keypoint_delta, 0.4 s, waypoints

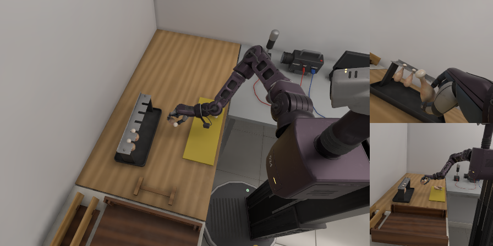R -45 843 525, -63 76 -16, -77 -60 22, 17, tips 13 18 104, 13 59 105, 6 37 53, -9 36 47, -18 34 43. Base. Camera 1856, 1 85 52, 100 -1 0

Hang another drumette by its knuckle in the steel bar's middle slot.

R453529496468467479500496496t501508498i501492498m500500500r500500500l500500500 B500500500
